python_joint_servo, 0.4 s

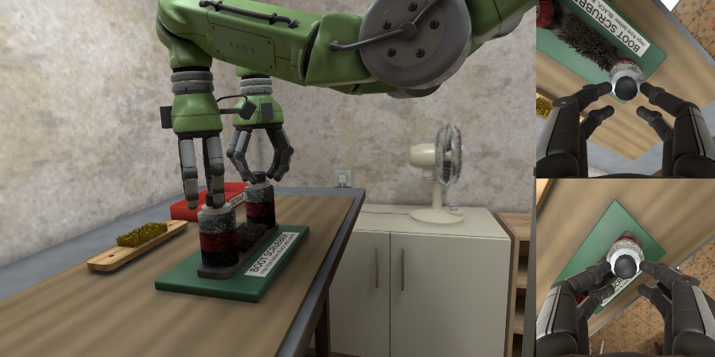R joints -26 -28 71 68 123 144 -75, 406 -42 147, 0 0 -100, -72 -70 0, 36, tips 19 -26 146, 18 26 147, -18 24 146, -18 -24 146. L joints -10 -30 74 66 124 142 80, 432 136 148, 0 0 -100, -59 81 0, 35, tips 19 26 147, 18 -26 147, -18 -24 146, -18 24 146. Torso joints 845. Base. Camera 151 604 267, 34 -92 -18, -94 -34 -6
right.servo_j([-0.448, -0.489, 1.232, 1.194, 2.148, 2.511, -1.316])
right.gripper.move(0.036)
right.move_thumb(0.019, -0.026, 0.146)
right.move_index(0.018, 0.026, 0.147)
right.move_middle(-0.018, 0.024, 0.146)
right.move_ring(-0.018, -0.024, 0.146)
left.servo_j([-0.176, -0.527, 1.288, 1.160, 2.167, 2.485, 1.399])
left.gripper.move(0.035)
left.move_thumb(0.019, 0.026, 0.147)
left.move_index(0.018, -0.026, 0.147)
left.move_middle(-0.018, -0.024, 0.146)
left.move_ring(-0.018, 0.024, 0.146)
torso.move(0.845)
base.move(0.000, 0.000, 0.000)

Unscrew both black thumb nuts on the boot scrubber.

right.servo_j([-0.440, -0.325, 1.019, 1.304, 2.045, 2.640, -0.468])
right.gripper.move(0.035)
right.move_index(0.018, 0.025, 0.147)
right.move_middle(-0.018, 0.025, 0.147)
right.move_ring(-0.018, -0.025, 0.147)
left.servo_j([-0.217, -0.573, 1.417, 1.025, 2.245, 2.381, 0.564])
left.move_index(0.018, -0.025, 0.147)
left.move_middle(-0.018, -0.025, 0.147)
left.move_ring(-0.018, 0.025, 0.146)
